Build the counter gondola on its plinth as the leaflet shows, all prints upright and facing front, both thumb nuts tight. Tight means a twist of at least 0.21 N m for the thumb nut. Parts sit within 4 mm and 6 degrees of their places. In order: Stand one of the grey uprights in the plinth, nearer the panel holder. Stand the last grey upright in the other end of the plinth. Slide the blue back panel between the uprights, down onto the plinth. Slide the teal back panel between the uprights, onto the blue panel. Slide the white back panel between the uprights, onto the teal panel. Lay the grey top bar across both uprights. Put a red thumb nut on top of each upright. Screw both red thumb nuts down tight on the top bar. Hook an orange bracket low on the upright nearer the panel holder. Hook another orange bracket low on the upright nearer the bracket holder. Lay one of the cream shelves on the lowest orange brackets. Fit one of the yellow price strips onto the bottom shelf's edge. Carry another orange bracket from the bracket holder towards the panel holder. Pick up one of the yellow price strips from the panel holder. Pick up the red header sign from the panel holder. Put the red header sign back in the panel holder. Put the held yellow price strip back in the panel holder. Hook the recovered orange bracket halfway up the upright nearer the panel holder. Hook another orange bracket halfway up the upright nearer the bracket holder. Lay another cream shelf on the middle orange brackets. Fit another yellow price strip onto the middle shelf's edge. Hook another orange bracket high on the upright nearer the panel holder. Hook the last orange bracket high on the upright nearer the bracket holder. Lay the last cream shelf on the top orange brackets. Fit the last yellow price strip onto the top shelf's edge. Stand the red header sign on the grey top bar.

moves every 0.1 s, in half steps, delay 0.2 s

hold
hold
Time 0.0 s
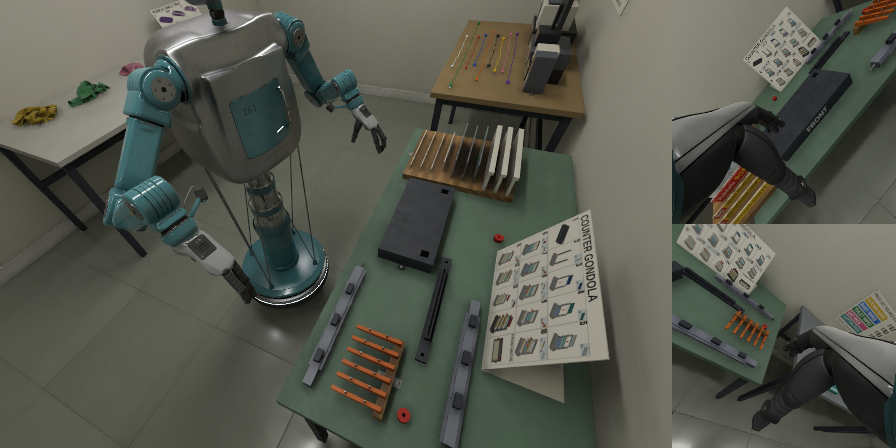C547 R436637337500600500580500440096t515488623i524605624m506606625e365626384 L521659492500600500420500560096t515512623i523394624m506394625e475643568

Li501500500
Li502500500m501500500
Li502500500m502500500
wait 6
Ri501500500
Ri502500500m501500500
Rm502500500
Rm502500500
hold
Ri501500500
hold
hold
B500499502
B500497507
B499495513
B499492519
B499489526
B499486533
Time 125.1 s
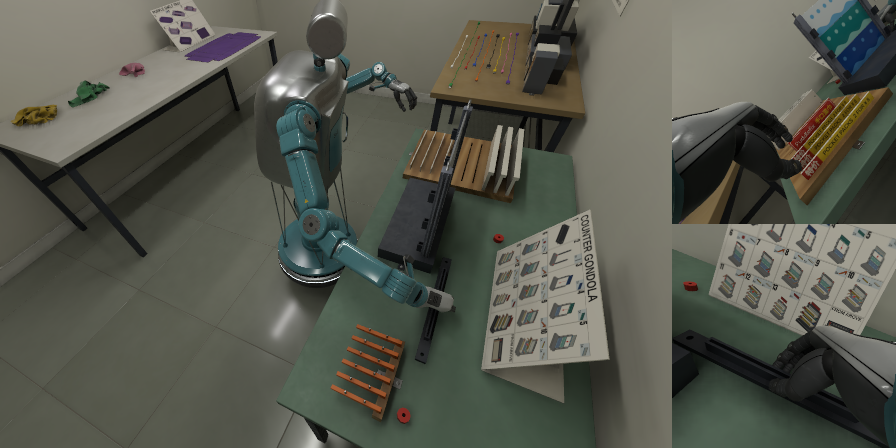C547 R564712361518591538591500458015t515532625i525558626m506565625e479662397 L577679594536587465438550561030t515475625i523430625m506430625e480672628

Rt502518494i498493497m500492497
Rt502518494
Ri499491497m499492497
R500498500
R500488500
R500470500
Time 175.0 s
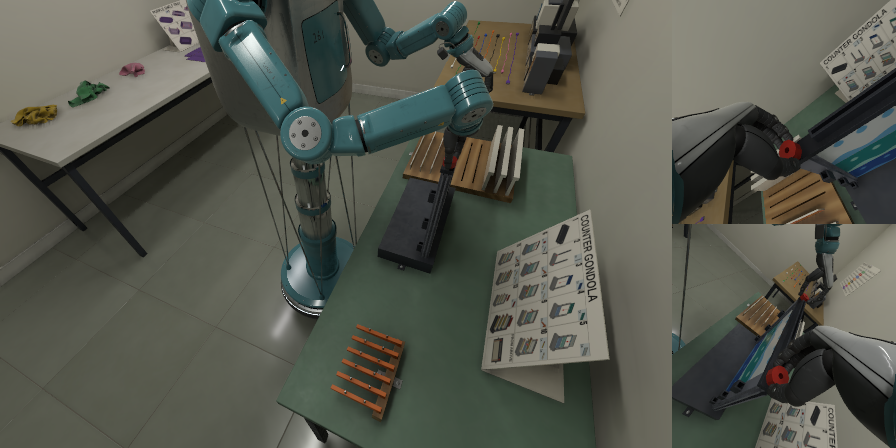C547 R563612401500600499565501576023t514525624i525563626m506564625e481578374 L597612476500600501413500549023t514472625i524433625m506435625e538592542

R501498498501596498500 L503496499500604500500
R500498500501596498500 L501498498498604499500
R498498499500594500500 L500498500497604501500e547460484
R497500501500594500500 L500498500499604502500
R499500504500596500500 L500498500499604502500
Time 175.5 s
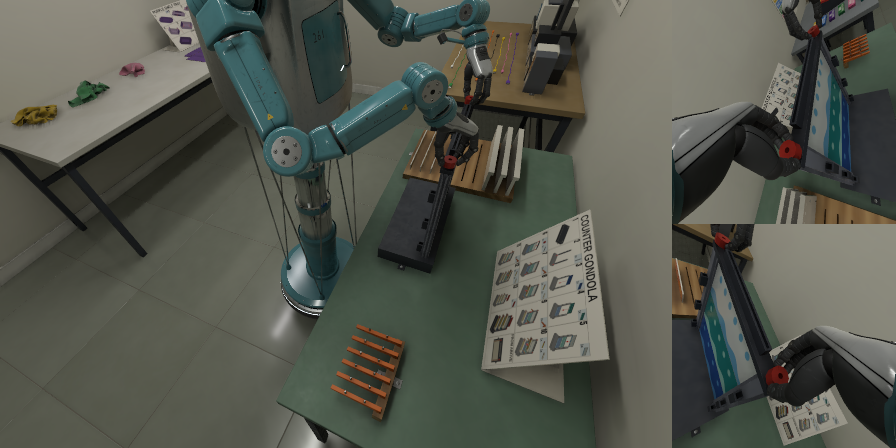C547 R562612401500600500600500491023t514526624i525563626m506564625e473588381 L597612476501600501500499600023t515472625i524433625m506435625e549581549

R499500504499596502500 L499498502499602502500
R499502504499594502500e547504556 L499498502500602500500
R499502504499592502500 L500500500500600500500
R500504500497576501500t504518495i497489496 L501502498500584500500
R500504500499554502500e537490538 L500504500500560500500
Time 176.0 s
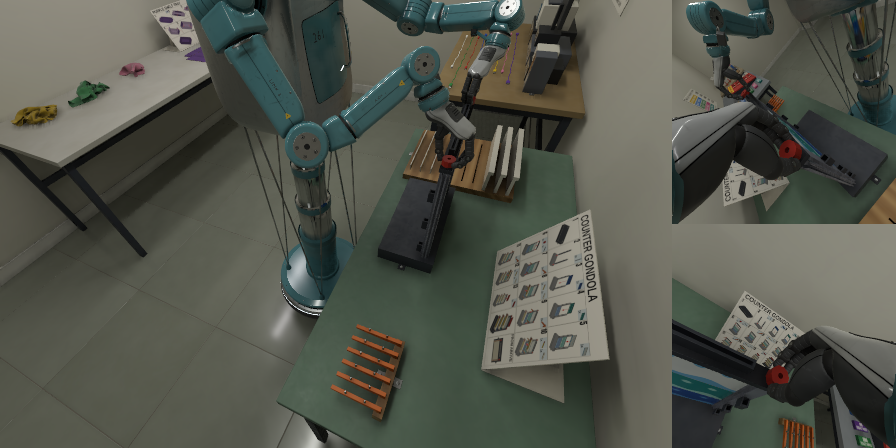C547 R562612401501600501564500423023t514526624i525563626m506564625e482592397 L597612476500600500575500566023t515472625i524433625m506435625e562568531

R499504502499530502500 L500504500503532499500
hold
L500502500500502500500
hold
hold
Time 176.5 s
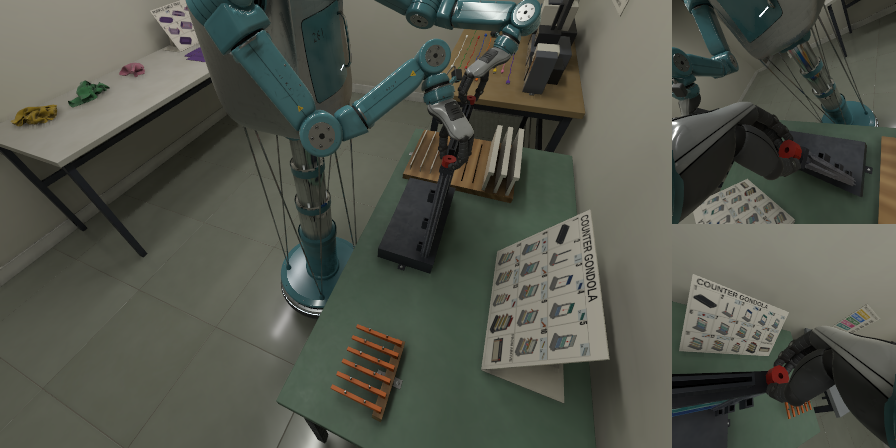C547 R562612401501600500542499409023t515525624i524563625m506564625e486591402 L597613476500600500591500542023t515472625i524433625m506435625e564562522

Rt502514497i499492498m500495498 Lt501486496i499507498m500505499
Rt501505499i500497499m500498499 Lt500495499i500502500m500502500
Rt500499500i500501500m500501500 Lt500501500i500499500m500499500
Rt500499500m500501500 Lt500501500i500499500
Rt500498500i499502500m500502500 Lt500502500i500498500m500498500
Rt500498500i499502500m500502500 Lt500502500i500498500m500497500
Rt500495500i500507500m500507500 L500502500t500507500i500494500m500494500
R500500500i500509500m500507500 Lt500506500i500495500m500494500
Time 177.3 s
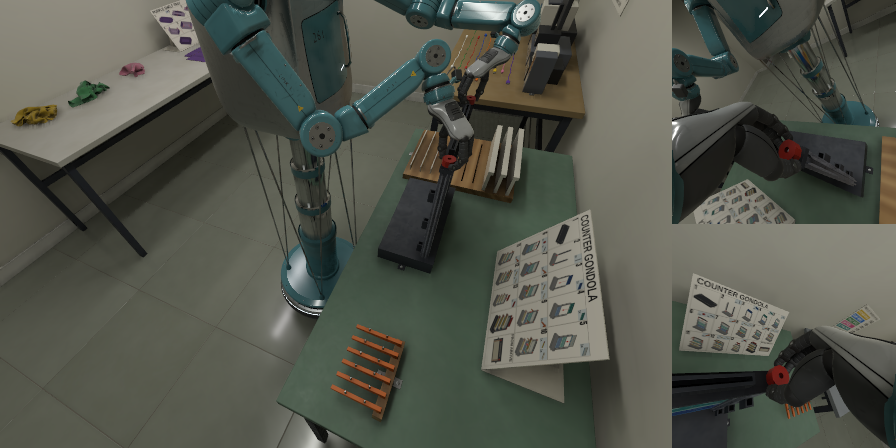C547 R562613401501600500542499409029t515523624i524566626m506567625e486591402 L597613476500600500590500543029t514475625i524430625m506432625e564563522

Rt500498500i500506500 L500500500t501504500i500498500m500497500
Ri500502500 Lt501501500
R500498500500496500500t500501500 L500498500m501500500
R500494500500478500500 L500492500t500499500
R499490502499456502500 L500486500500496500500
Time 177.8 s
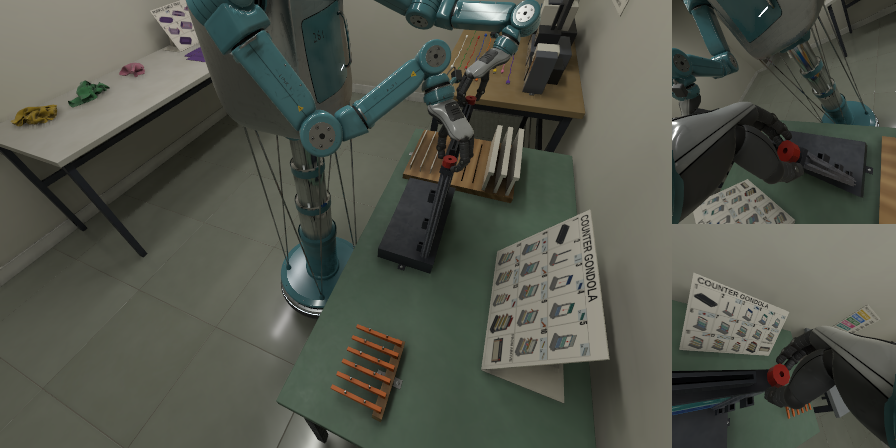C547 R563612401501600500545499411039t515520624i524574626m506573625e486591402 L597613476500600500590500543038t515480625i524427625m506427625e564563523

R498486499500430500500 L500484500500478500500
R498486499502410501500 L500490500500454500500
R501490498502400501500m501500500e456486419 L498494499500426500500
R503496499500396500500e460474419 L498496499500406500500
R503498497500396500500 L500498500500396500500
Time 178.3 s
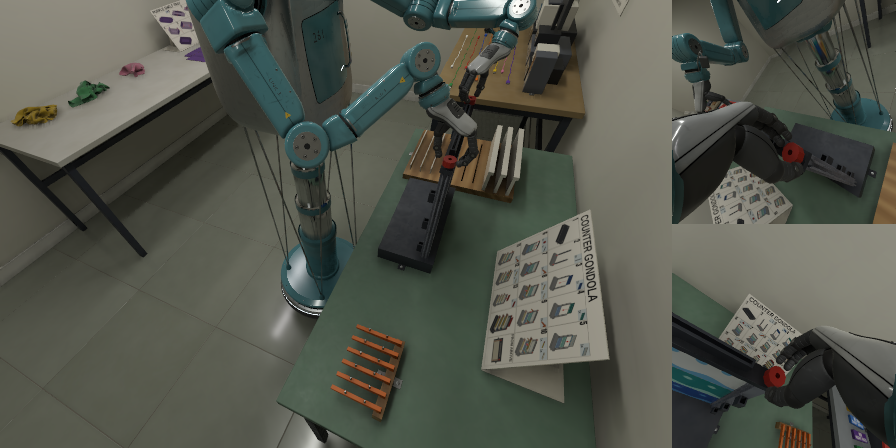C547 R562610401500600500590500456038t515520624i524574626m506573625e478590388 L597610476500600501572499569038t515480625i524427625m507427625e562568532

R503496497503398499500 L501498498498394499500
R503498499504398500500 L503500499498394499500
R502498501502398501500 L502500501498394499500e450542547
R500498500502398501500 L502500501498394499500
R499500502502396501500 L502500501498394499500
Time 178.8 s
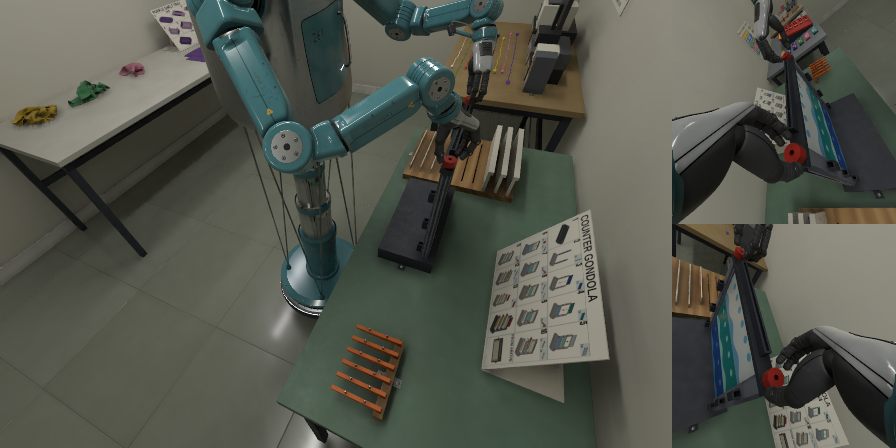C547 R563610401500600499588501547038t515520624i524574626m507573625e476580372 L597610476501600501484499599037t515479625i524427625m507427625e550580549

R499500502502396501500 L500502500498394499500e460542481
R500500500502398501500 L497502501498392499500
R498500499500398500500 L496502500500392500500
R498502499501400498500 L496504499500392500500
R501502498500418500500 L496510499500394500500
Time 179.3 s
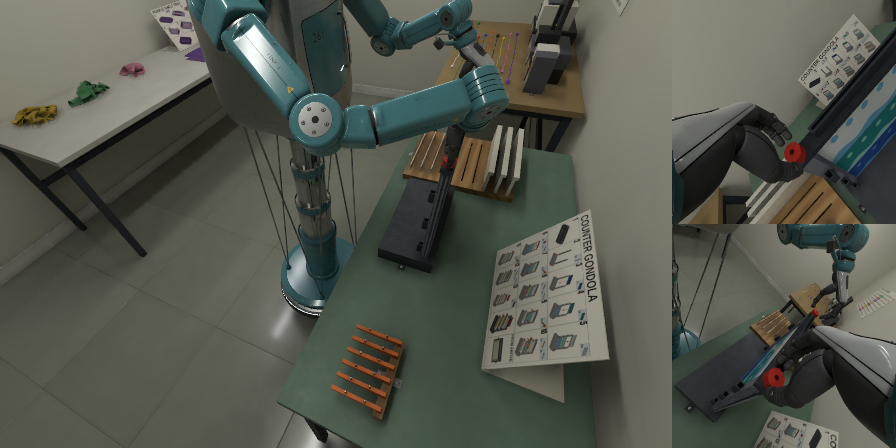C547 R562610401500600500513500599038t515520624i524574626m507573625e493568375 L597609476500600500409500541037t515479625i524427625m507427625e540591543

R501504498500440500500 L498514499502396501500
R501512498498468499500 L499514497502414501500
R500518500e512490507 L501512498503438499500
R500514500 L500508500504468500500
L498504499502490501500
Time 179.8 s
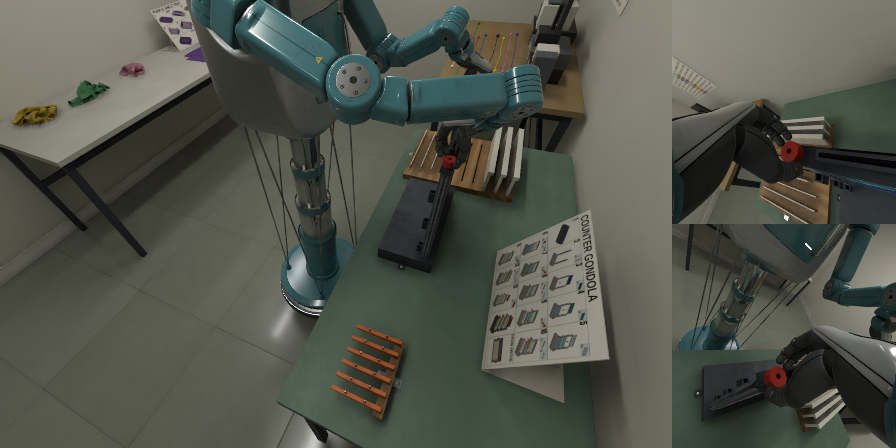C547 R562612401500600500467500594038t515520624i524574626m507573625e505560383 L597613476501600500409501458037t515479625i524427625m507427625e536594522

R500500500500500500500 L498502499
hold
Rt500503500i500496500m500497500 Lt500496500i500502500m500502500
Rt500505500i500494500m500495500 Lt500494500i500505500m500504500
Ri500494500 Lm500504500
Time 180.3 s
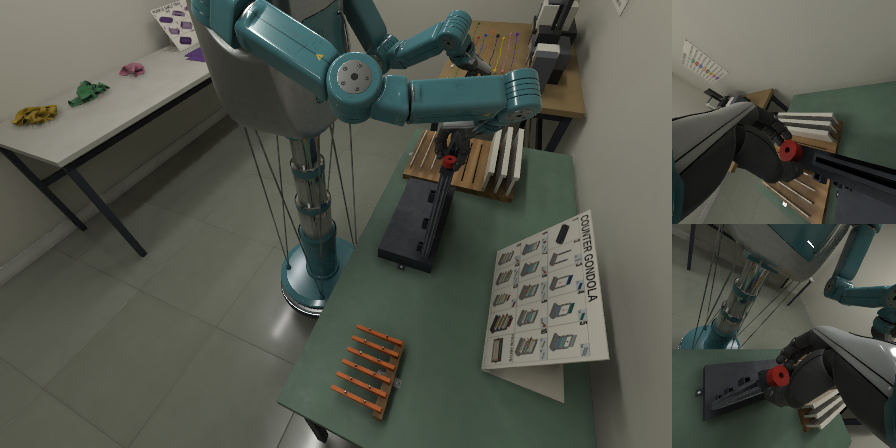C547 R562612401500600500467500594035t515521624i524571626m507572625e505560383 L597613476501600500410501457035t515478625i524428625m507428625e536594520

Rt500504500i500494500m500495500 Lt500495500i500505500m500504500
Rt500504500i500494500m500495500 Lt500499499i500505500m500504500
Rt500499500i500498500m500495500 Li499500500m500504500
Rt500503499i500497499m500499499 Li500499500m500504501
Rt501511497i499494498m499497498 Lt500499500m500505500
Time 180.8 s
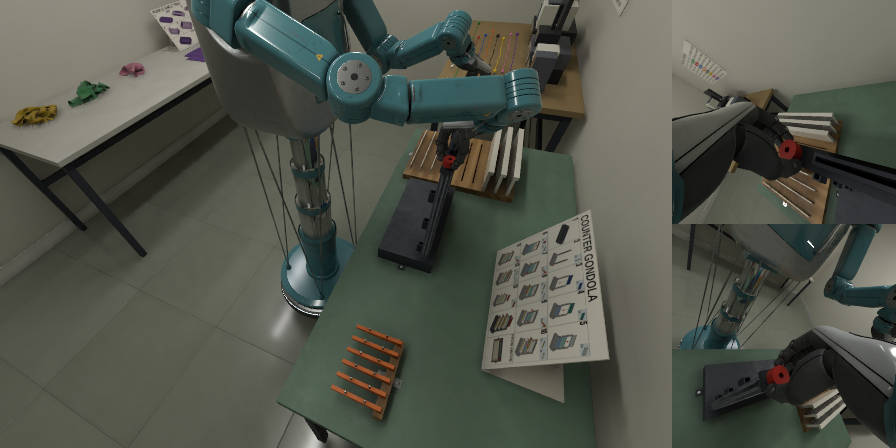C547 R562612401500600500467500594027t515523625i524565626m507566626e505560383 L597613476501600500410501457027t515475624i524432626m507434625e536594520

Rt502519495i499492497m499495497 Lt500496499i500503499m500501499
Rt502519495i498491497m499493497 Lt501491498i499506499m499502498
R502500501500504500500 L500500500500504500500t501488498i499506499m499503498
R501496503500524500500m500493498 L498498499500522500500t501489498m500504498
R499494502500548500500 L498496499500546500500t501488497i499507498m500505498
R499494504500578500500 L498496499502576501500t500489497
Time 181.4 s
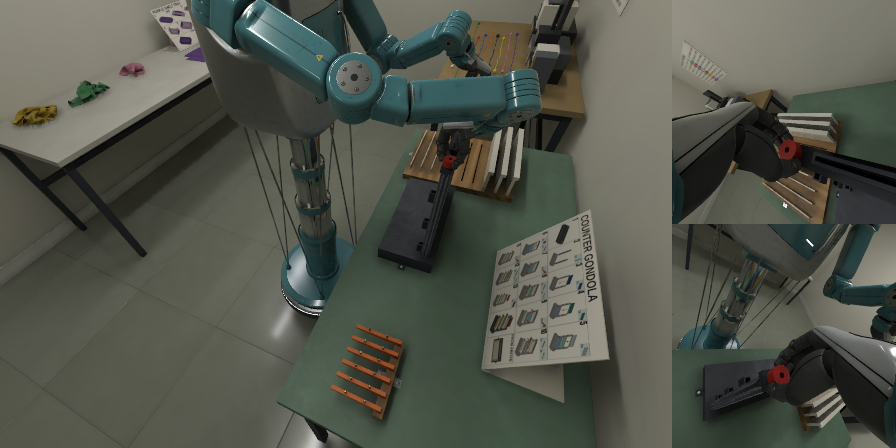C547 R563613401500600500479500598024t515526624i524565625m506566625e503561382 L597613476500600500406500467024t516473624i524433625m506435625e536594522

R500494504500600500500 L500496500500600500500t500487497i499508498m500506498e515490596
R501494503501610498500 L501494503499612502500t500485496i499509498m500507498
R503494503501614498500 L501494503499612502500t501484495i499510497m500508497
R504494500503614499500 L504494500499612502500t501483495
R503494497503614499500 L505494498497612501500
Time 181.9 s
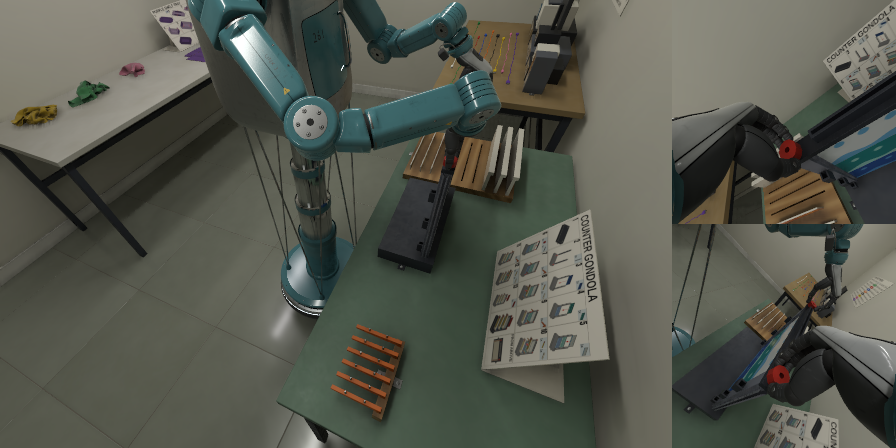C547 R563612401500600498558501581024t515526624i524565625m506565625e482573370 L597613476500600502412499548024t515473624i524433625m507435625e539590545

R499496497501614498500 L503494499497612501500
R498496499501612498500 L500494500497612501500
R497498501501614498500 L500494500499612502500e550460470
R495500502500614500500 L500494500499612502500
R495502502500614500500 L498496499499612502500
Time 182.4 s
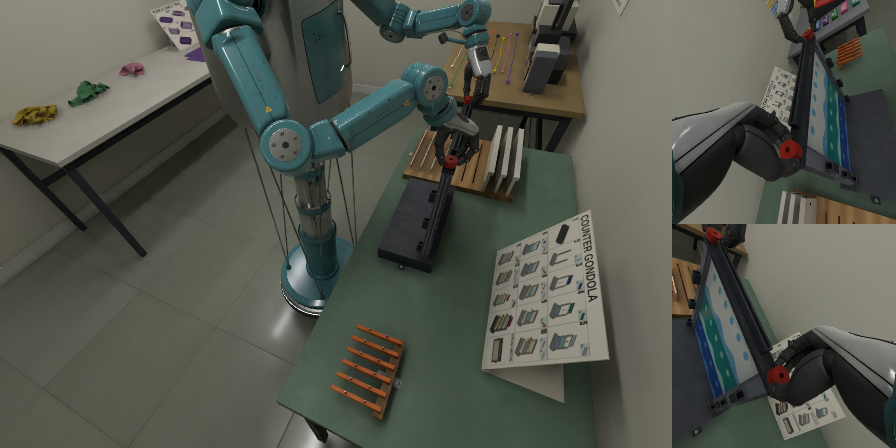C547 R563612401500600500598500481024t515526624i524565625m506566625e474583375 L597613476500600501506499600023t515473624i524434625m507436625e551578550

R497502503500612500500 L500498500500608500500
R499502502499592502500 L500500500500590500500
R499502502499566504500 L500502500500566500500
R497502501499536504500 L499500502502536501500
L499500502t500488497i499507498m500505498
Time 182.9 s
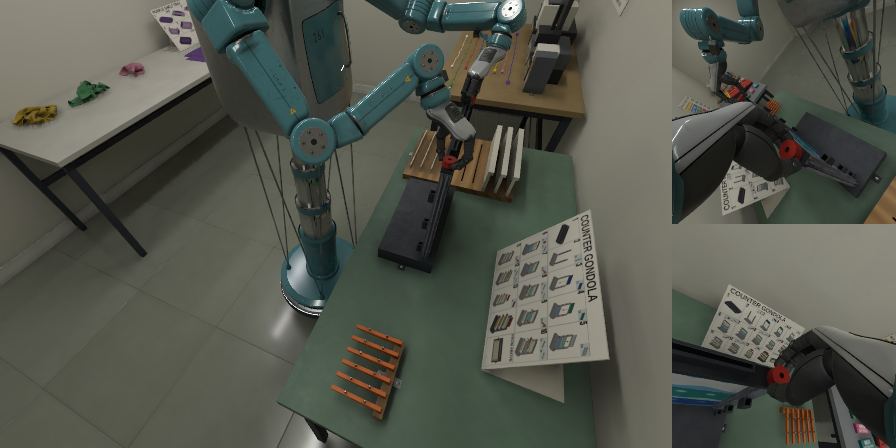C547 R563613401501600500557500418024t515526624i524565625m506566625e485589393 L597613476500600499573500568023t515473624i524434625m507436625e562568532

hold
R500502500500500500500
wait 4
Rt501509498i499495499m500496499 Lt500494499i499504499m500503499
Rt499500500i500499500m500499500 Lt501500500i500501500m500501500
Rt500499500i500501500m500501500 Lt500501500i500499500m500499500
Rt500499500i500502500m500502500 Lt500501500i500498500m500498500
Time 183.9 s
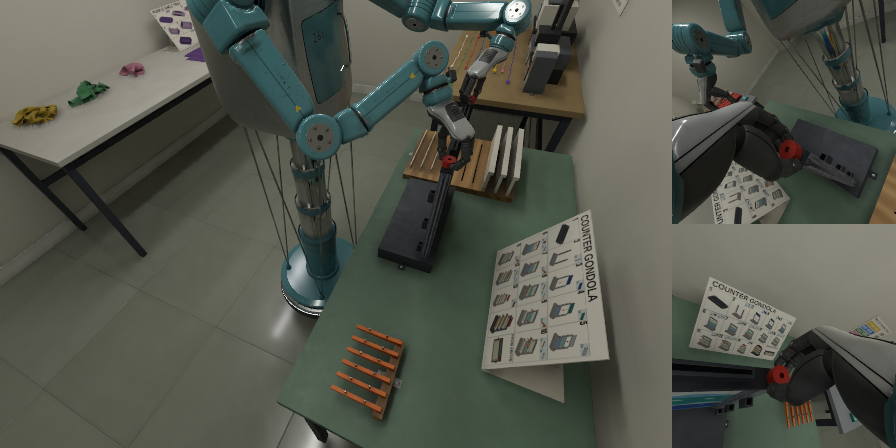C547 R563613401500600500552500415027t515524624i524566625m506566625e486589395 L597613476500600501577500564027t515475624i524432625m507434625e563567530

Rt500499500i500503500m500503500 Lt500502500i500498500m500497500
R500500500t500498500i500503500m500503500 Lt500503500i500497500m500497500
Rt500495500i500506500m500506500 Lt500504500i500495500m500493500
Rt500497500 Li500495500m500492500
Rm500503500 Lt500502500i500497500m500492500
hold
R500496500500488500500 L499496497i500501500m499496501
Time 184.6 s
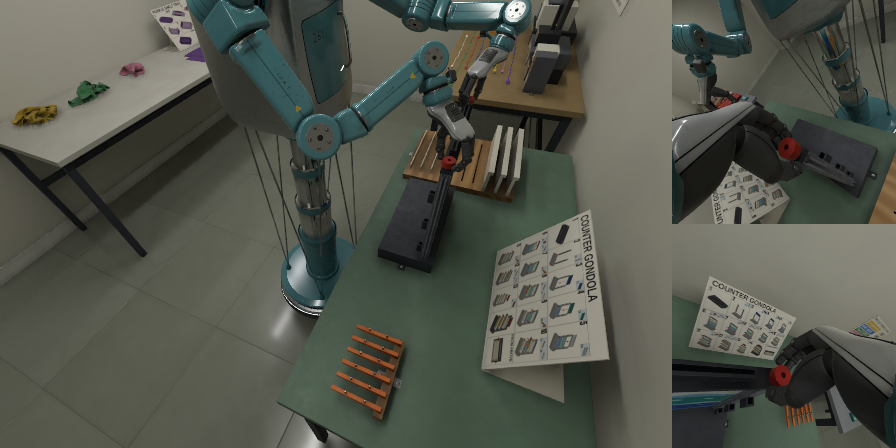C547 R562613401500600500552500415037t515520624i524573626m506573625e486589395 L597613476500600501577500564038t515479624i524425625m507427625e563566530

R497490501500466500500 L499488497
R497486501500438500500 L499484497500488500500
R499486497500410500500e456482425 L498486499500466500500m500499500
R501488498500392500500e452470413 L498492499501438498500i500501500m500502500
R503492499500386500500 L501494498501410498500m501503500
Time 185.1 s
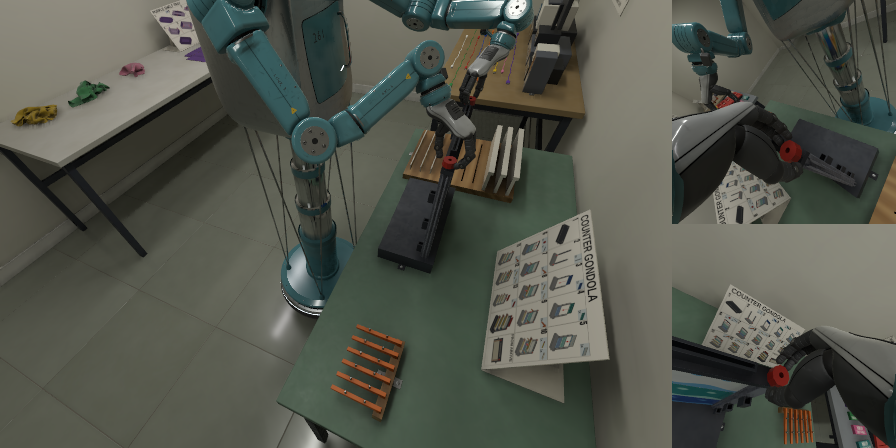C547 R562610401500600500583500444038t515520624i524573626m506573625e480587385 L597610476500600501569500572040t515479624i524426625m506423625e562568533

R505494498502386501500 L501496498498394499500
R505496498502386501500 L502498501498388499500
R502496501503386499500 L502500501498388499500m500501500
R499498502503388499500 L504498501498388499500e454538532
R499500502502388501500 L502500501498388499500
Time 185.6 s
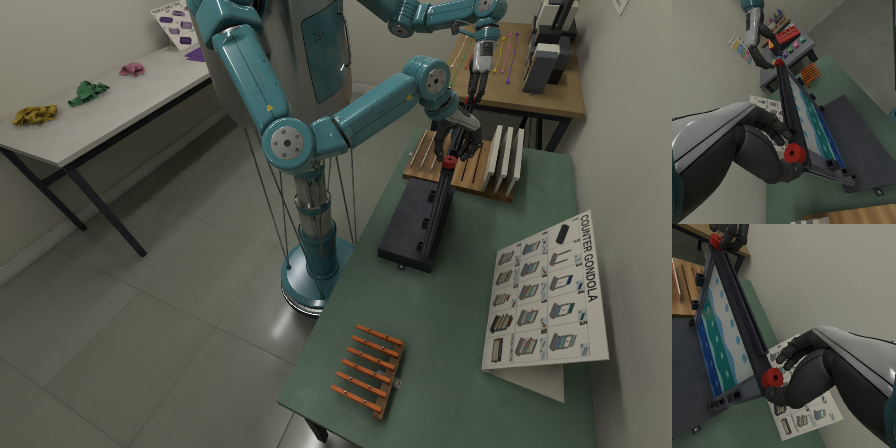C547 R563609401499600498594501534038t515520624i524573626m506573625e476576369 L597610476501600502493498600038t515479624i524427625m507426625e551578551

R499500502502386501500 L499500502498388499500
R499500502502386501500 L497502501498388499500
R498502499502386501500 L496504499498388499500
R499504497502398501500 L496506499500388500500
R501504498500422500500 L496512499502386501500
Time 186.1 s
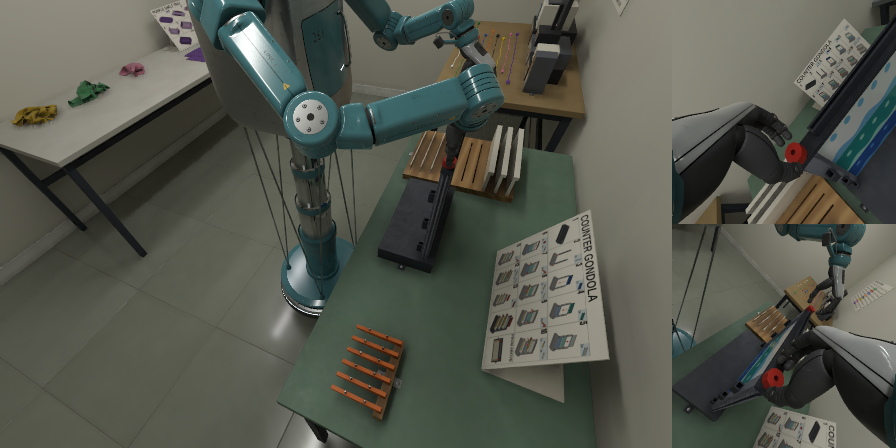C547 R562610401500600500518500598038t515520624i524573626m506573625e494565374 L597609476500600500411500546037t515479624i524427625m507427625e541589544

R501508498497450501500 L498514499503398499500
R501516498497478501500 L499516497503422499500
R501516498 L501512498502452501500
R500510500498500499500 L498506499502478501500
hold
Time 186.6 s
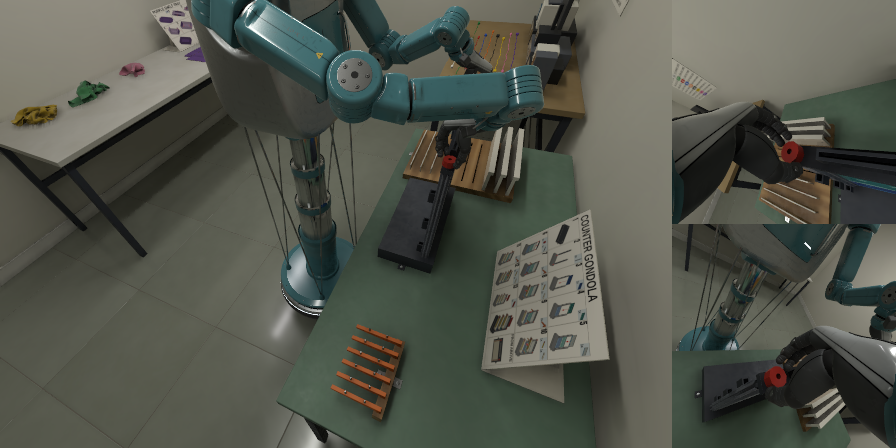C547 R562612401500600500468499595038t515520624i524573626m506573625e505559383 L597612476501600499408501462037t515479624i524427625m507427625e538593523

hold
hold
Rt501505500i500494500m500495500 Lt500495500i500505500m500505500
hold
Rt500505500i500494500m500495500 Li500505500m500505500
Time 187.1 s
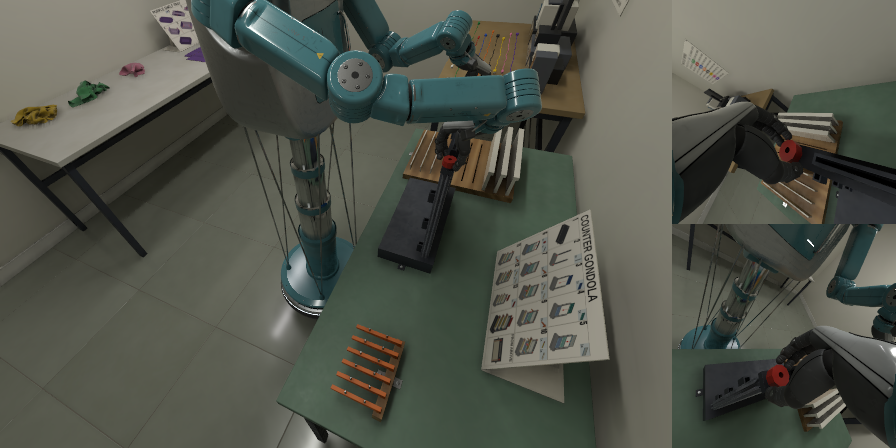C547 R562613401500600500468500595036t515521624i524572626m506572625e505559383 L597613476501600500410501457036t515479624i524428625m507428625e538592522

Rt500504500i500494500m500495500 Lt500496500i500505500m500505500
Rt500499500i500494500m500495500 Lt500501500i500505500m500505500
Ri500499500m500498500 Li500503500m500501500
Rt501508499i499497499m500499499 Lt500493498i499502499m500503498
Rt501517496i499495498m500497498 Lt501484496i499504498m499505497
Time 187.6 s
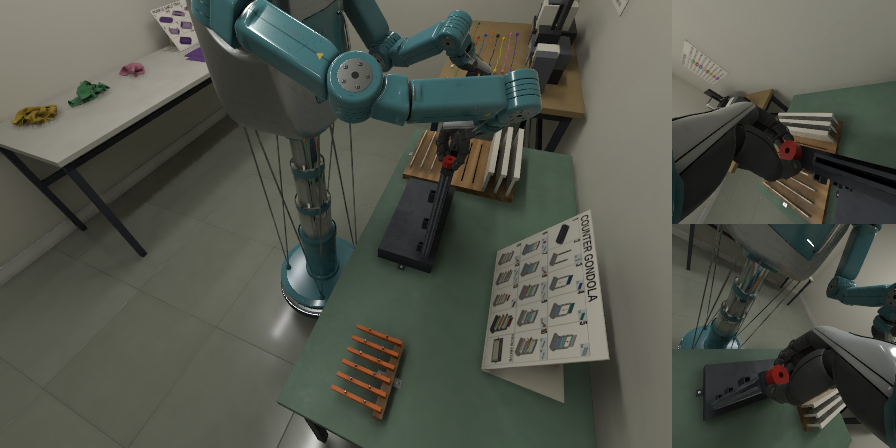C547 R562613401500600500468500595027t515522625i524565626m506565625e505559383 L597613476501600500410501457027t515477625i524435626m507434626e538592522

Rt502521494i499491497m500494497 Lt502479495i498507498m499508497
Rt501518495m500493497 Lt502481495
R499498502500512500500t501518495i498489497m500491497 L500498500500512500500i499508498
R499494502500534500500 L500498500500534500500t501483496m500509497
R499494504500562500500 L498498499500562500500
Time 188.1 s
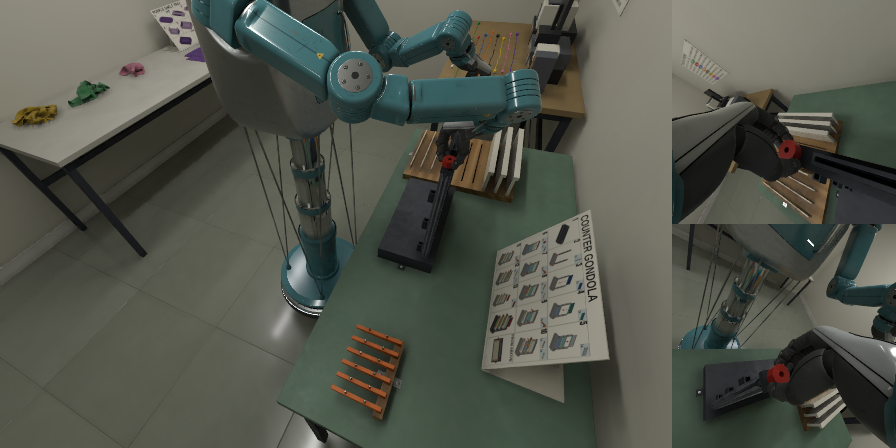C547 R562613401500600500471500596024t515527624i524565626m506566625e504560382 L597613476501600500409501460024t516473624i524434625m506434625e538593523

R500492504500590500500 L497496501500590500500
R500492504501608498500 L499496502499606502500e519480601
R503494503501614498500 L504494501499612502500
R504494501503614499500 L504494500499614502500
R505494498503612499500t504518495 L504494500500612500500
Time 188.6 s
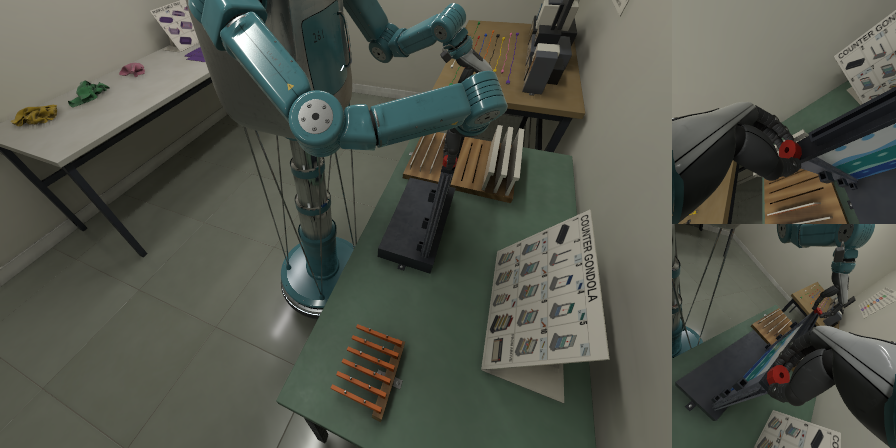C547 R563612401500600499550501587024t513526624i524564625m507566625e484571370 L597613476500600501408499538024t516473624i524434625m506434625e541589545

R501496496501612498500 L503494499497612501500
R499496497501612498500 L501494498497612501500
R496498499501614498500 L501494498497612501500
R495500502500614500500 L499494497499612502500e546466453
R497500503500614500500 L498496499499612502500t499483495
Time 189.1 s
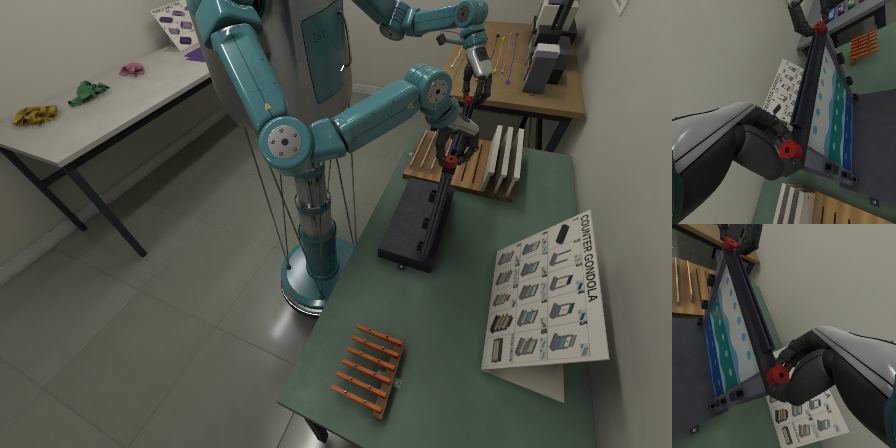C547 R563612401500600500600500502024t514526624i524564626m507566625e474581372 L597613476501600501486499599024t516473625i524434625m506434625e551577552

R497502503500616500500 L497498501499612502500
R497502503500604500500 L499500502499600502500
R499502502497580501500 L500502500500578500500
R500502500497550503500 L500502500502550501500
R499500502499522504500t504519495 L499502502502524501500
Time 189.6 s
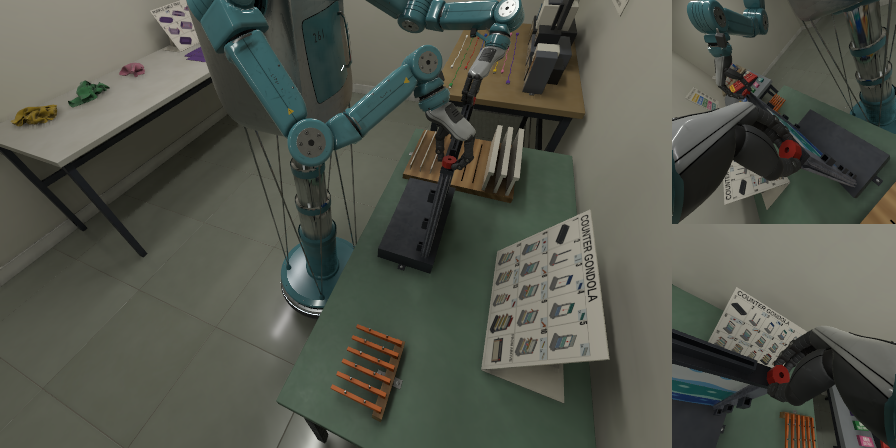C547 R563613401501600500561500420024t514526624i524564626m507566625e484588391 L597613476500600499570500572024t515473624i524434625m506434625e562567534

R499500502499506502500
hold
hold
Rt502509498i499495499m500496499 Lt500492498i499504499m500504499
Rt499500500i500499500m500499500 Lt501500500i500500501m500501500
Rt500499500i500501500m500501500 Lt500501500i500499500m500499500
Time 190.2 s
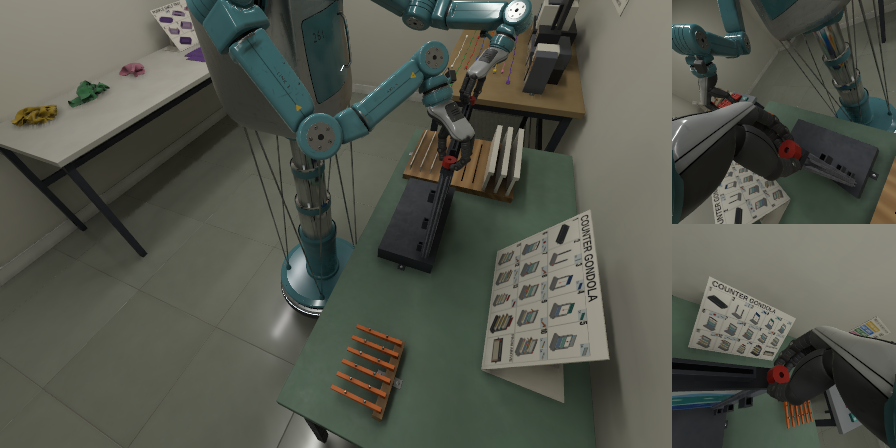C547 R562613401500600500552500415026t514525625i524565626m507566625e486588394 L597613476500600500577500564026t515474625i524433626m506434626e563566531

Rt500499500i500502500m500502500 Lt500501500i500498500m500498500
Rt500499500i500502500m500502500 Lt500502500i500498500m500497500
Rt500498500i500503500m500503500 Lt500503500i500497500m500497500
Rt501495500i500507500m500506500 Lt500505500i500494500m500493500
Rt501496500m500505500 Lm500493500
Rt501498500i500504500m500503500 Li500497500m500493500
hold
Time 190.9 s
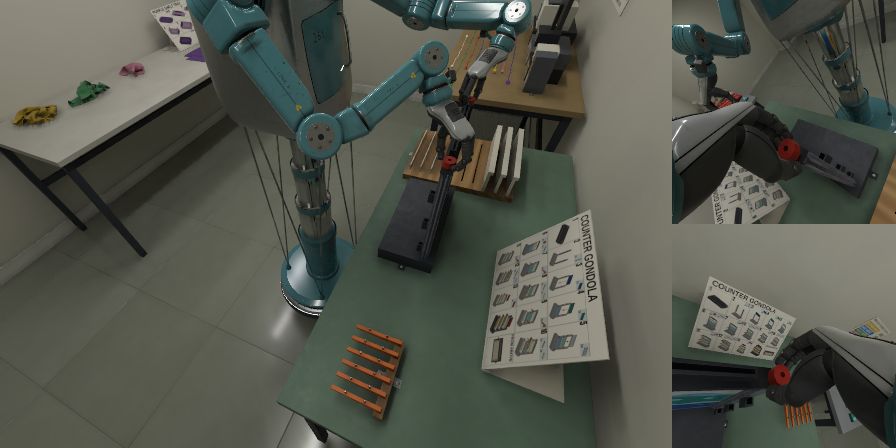C547 R562613401500600500552500415037t515520624i524573626m507573625e486588394 L597613476500600500577500564037t514479625i524427626m506428625e563566531

R498496499500488500500 L501496498i500501500
R498490499500466500500 L499488497m501497500
R498486499500436500500 L499482497501488498500i499502499m501498500
R499484497502408501500 L498484499501466498500
R501486498502392501500 L498490499500436500500m500503500
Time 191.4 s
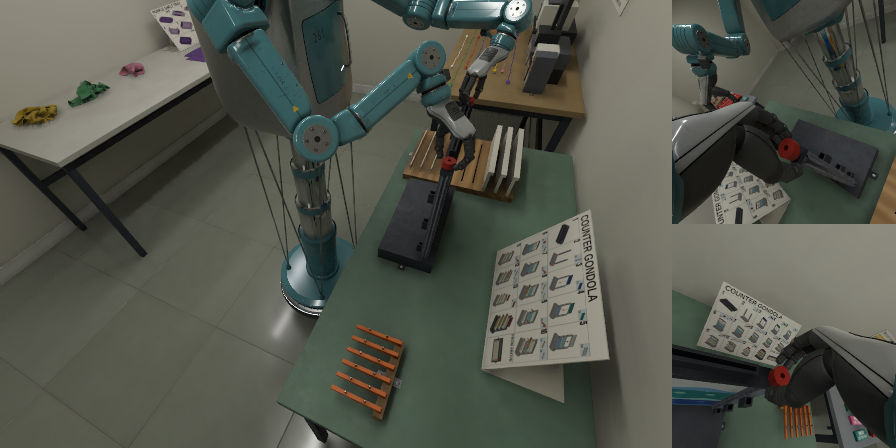C547 R562611401500600499578500437038t515520624i524574626m507574625e482588388 L597611476501600501572499569040t514480624i524427625m507423625e563566532

R505490498500388500500 L499496497500410500500i500499500
R504494500503388499500 L501496498498394499500
R504496500503386499500 L503498499498388499500
R502498501503386499500 L503498499498388499500
R501498503502388501500 L504500501498390499500
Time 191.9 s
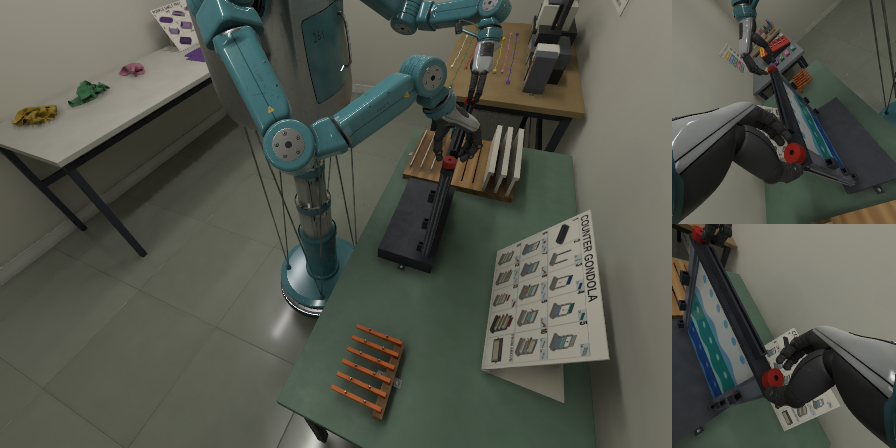C547 R563609401500600499594501535038t515520624i524574626m507574625e475579370 L597610475501600502493498600038t514480625i524427625m507426625e554575550

R501500503502388501500 L503500503498390499500
R499500502502386501500 L501502503498388499500e464544482
R497500501502386501500 L497502501498386499500
R498502499502386501500 L496502500498386499500
R499504497500398500500 L494506498500388500500
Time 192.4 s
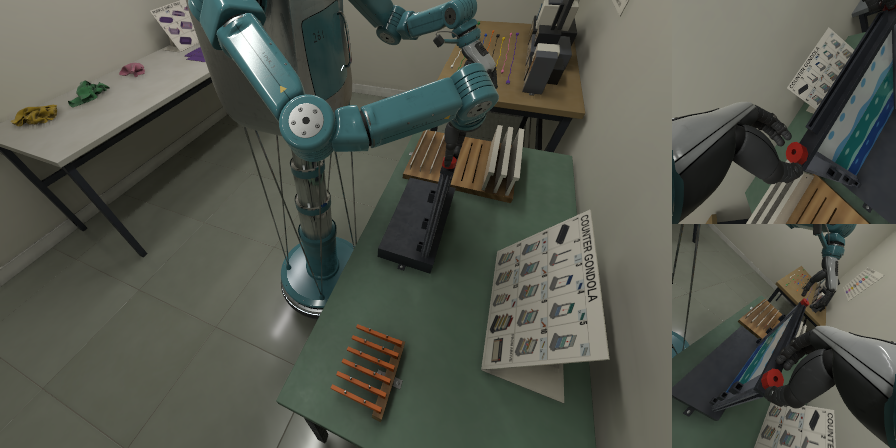C547 R562609401500600499528501596038t515520624i524574626m507574625e489567371 L598609476500600500416500555038t515480625i524427625m507426625e544585550

R501504498500420500500 L496512499500388500500
R501508498500450500500 L498516499503400499500
R501516498497478501500 L498516499503422499500
R499516497 L501512498502450501500
R500510500 L500506500502478501500
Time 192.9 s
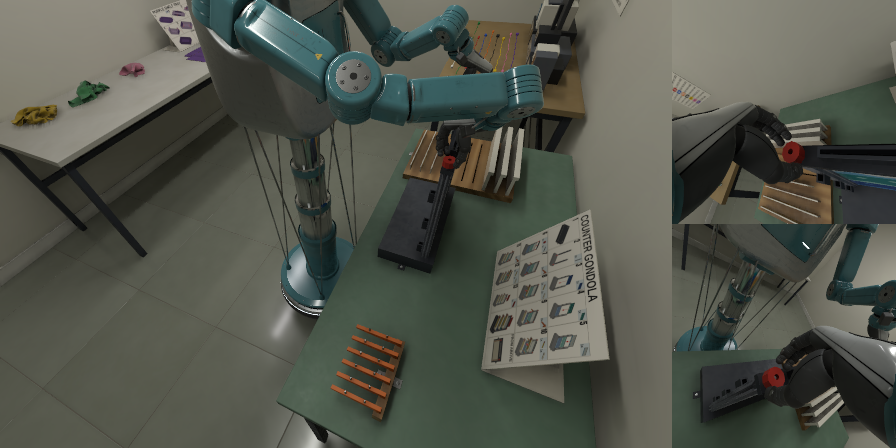C547 R562612401500600500467500594038t515520624i524574626m507574625e505559383 L597612476501600499407501462038t515480625i524427625m507426625e540592527

hold
L498502499502500501500
hold
hold
hold
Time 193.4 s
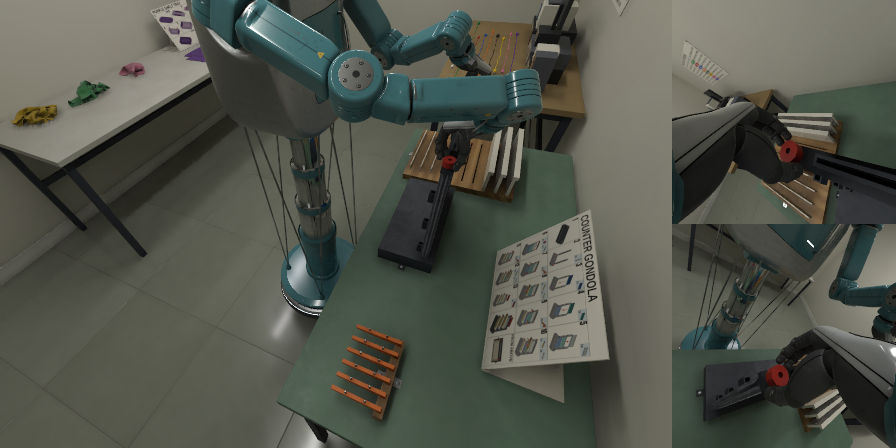C547 R562613401500600500467500594038t515520624i524574626m507574625e505559383 L597613476501600500410501457038t515480625i524427625m507426625e540592524

Rt500504500i500495500m500497500 Lt501497500i500502500m500502500
Rt500506500i500493500m500495500 Lt501495500i500504500m500505500
Rt500506500i500493500m500495500 Lt500495500
Rt500505500i500492499m500494500 Lt500495500i500504500m500505500
Rt500499500i500492499m500494500 Lt500495500i500504500m500505500
Rt500499500i499498500m500494500 Lt500501500m500505500
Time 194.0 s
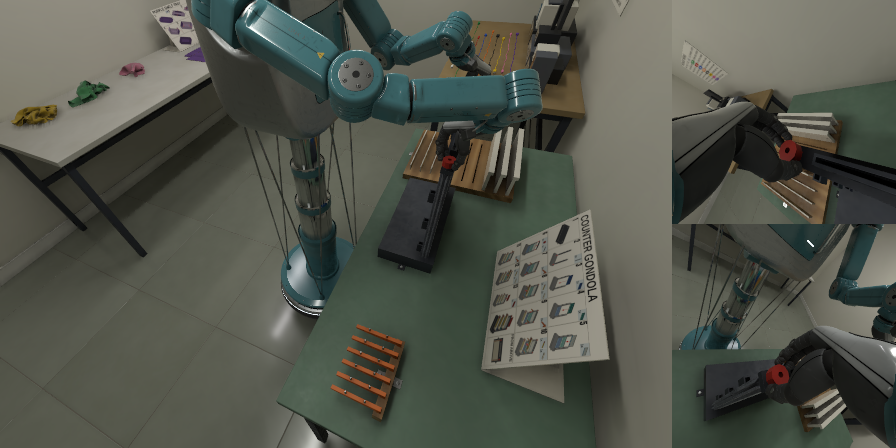C547 R562613401500600500467500595027t515525625i524567626m507568626e505559383 L597613476501600500410501457029t515475625i524431625m507431625e540592524

Rt501508498i499496499m500498499 Li500499500m500502500
Rt501518496i499495498m499497498 Lt501492498i500501500m499502499
Ri499494498 Lt502483496i499505499m499504498
Rt501515497 Lt501485497m499505498
R499498502500504500500i499492498m500494498 L500498500500504500500i499506498m500507497
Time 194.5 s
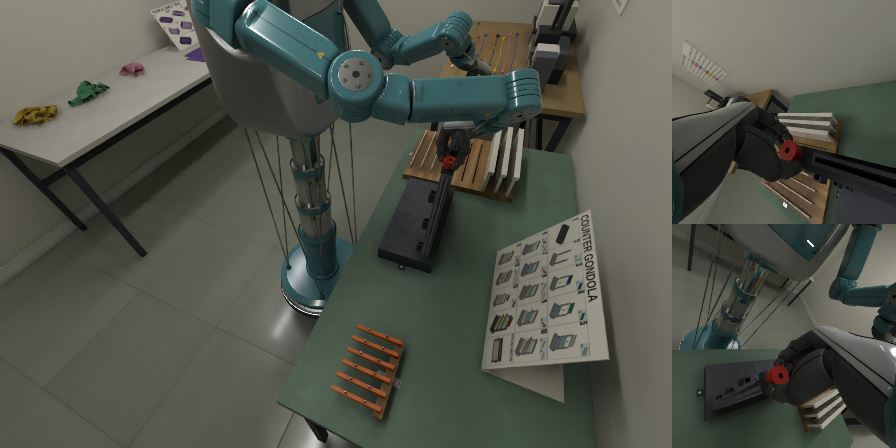C547 R562613401500600500467500595024t515526624i524565626m506566625e505559383 L597613476501600500410501457026t515474624i524432625m506434625e540592524

R499496502500522500500 L500498500500522500500
R499494502501548498500 L497496501500546500500e507498550
R499494504501578498500 L497496501500576500500t500487497i500507499
R500494504500600500500t503515495i498491497m500493497 L499494502499600502500t500486496m500507498
R503492503500612500500t504518495i498490497m500493497 L502494501499610502500t500484495i499508498m500508497
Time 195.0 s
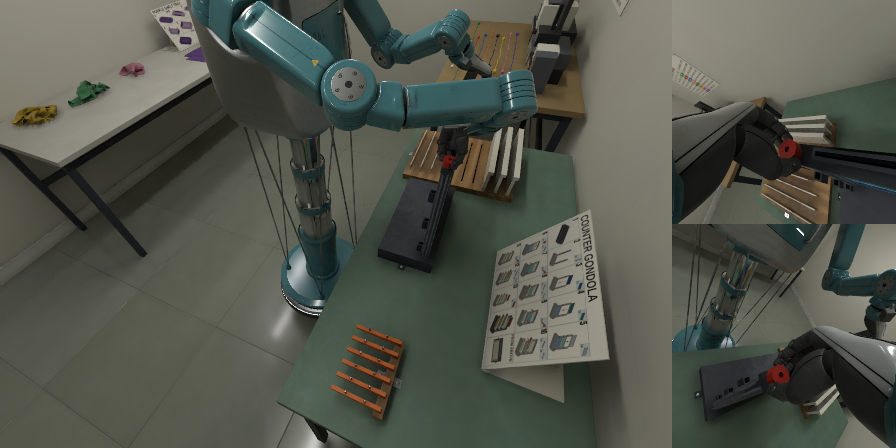C547 R563613401500600499491501600024t514527625i525565626m506566625e496565376 L597613476500600501402501480024t516472624i523432625m506434625e541591534

R503494503503614499500t504520494m500492497 L504494500500612500500t501483495i499509498m500509497
R504494501503614499500i498490497 L504494500498612499500
R503496497501614498500 L504492500497612501500
R501496498501612498500 L503492499499610502500t500483495
R499496497501612498500 L499494497499610502500
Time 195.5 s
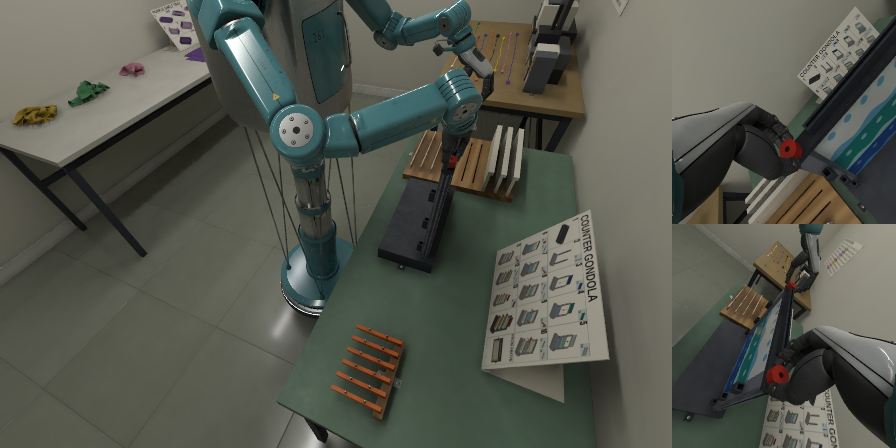C547 R563612401499600499581501559023t514527624i525564626m507565625e476575368 L597613476501600501431499573023t516472624i524433625m507435625e546581554

R496498499501614498500 L499496497499612502500
R495500502500616500500 L498496499499612502500
R497502503500616500500 L498498499499612502500
R497502503498612499500 L499500502499608502500
R497502501497592501500 L499500502500590500500
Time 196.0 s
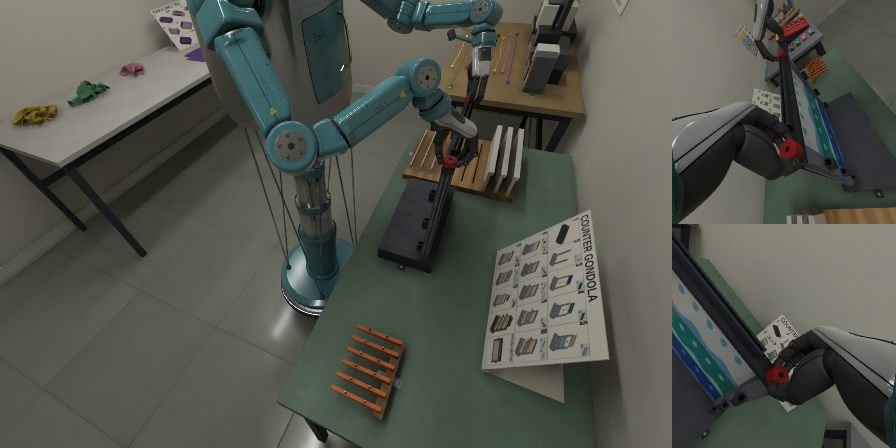C547 R563612401500600501592500461023t514527624i525564626m507565625e478586381 L597613476501600501526499597023t516472624i524433625m507435625e558571545

R499502502499566502500 L499502502500566500500
R499500502499536502500 L497502501502536501500
Rt504517495i498491497m499493497
Rt504515497i498492498m499494498 L500500500
Rt504514497m499495498
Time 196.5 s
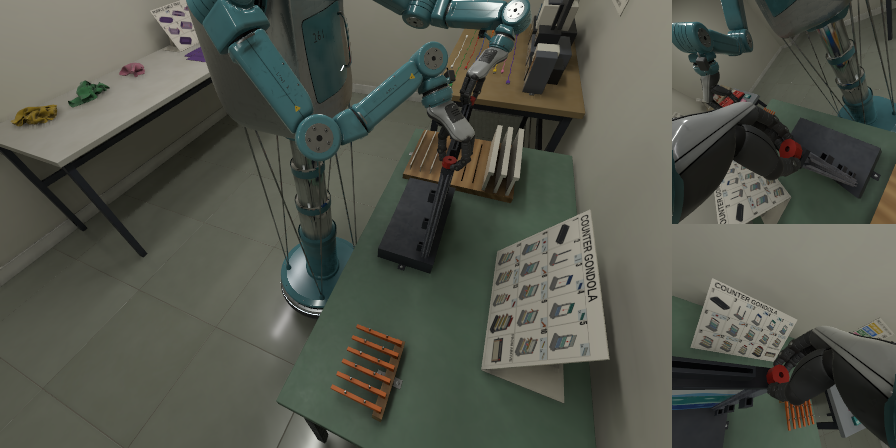C547 R563613401501600500552500415023t514527624i525564626m507565625e486588393 L597613476500600500576500564023t515472624i524433625m507435625e563565532

Rt503510498i498494499m500496499 Lt500487497i499507498m499506498
Rt500504499i500498499m500499499 Lt500496499i500502499m500502499
Rt499500500i501500500m501500500 Lt500501500i500499500m500499500
Rt499499500i500501500m500501500 Lt500501500i500498500
Rt500498500i500501500m500502500 Lt500501500i500498500m500498500
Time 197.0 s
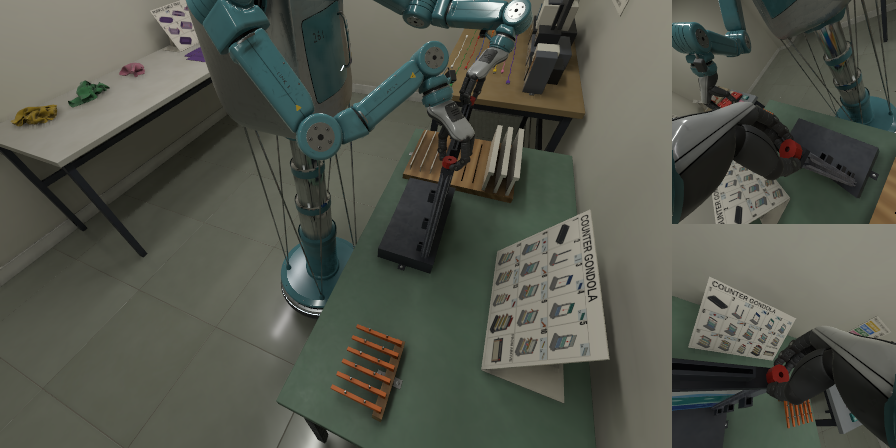C547 R562613401500600500552500415026t515525625i525566626m506567625e486588393 L597613476500600500576500565026t515474625i524432625m507434625e563565532

Rt500498500i500502500m500502500 Lt500502500i500498500m500497500
Rt500495499i500507499m500506499 Lt500506500i500495500m500493500
Rt500496500m500506500 Lm500492500
Rt500497500i499505500m500504500 Lm500493500
Ri499501500 Lt500501500m500495500
R500500500500496500500e499496491 Li499500500
